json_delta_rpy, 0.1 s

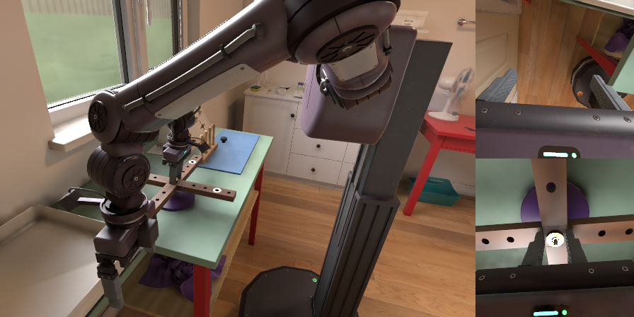R 510 40 88, 12 -1 -99, 9 100 0, 30. L 424 464 155, 0 0 -100, 0 -100 0, 110. Base. Camera 212 782 568, 11 -89 -45, -98 -16 7

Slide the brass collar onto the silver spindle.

{"right": {"grip": 0.37}}
